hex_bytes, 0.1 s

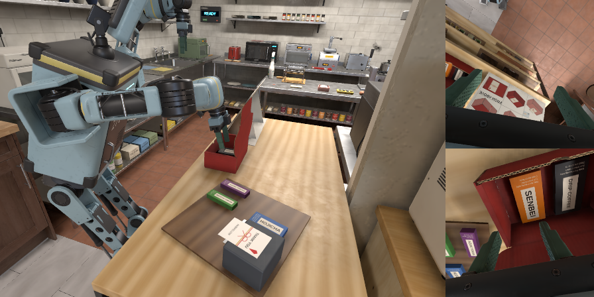R 25 443 894, 25 96 -9, 32 1 95, 59. L -189 130 1287, 0 100 0, -4 0 100, 110. Base. Camera 559, 2 47 88, 100 -4 0

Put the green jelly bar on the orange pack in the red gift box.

8016B07FB80F7FC84B76F800800800800800800000800800800
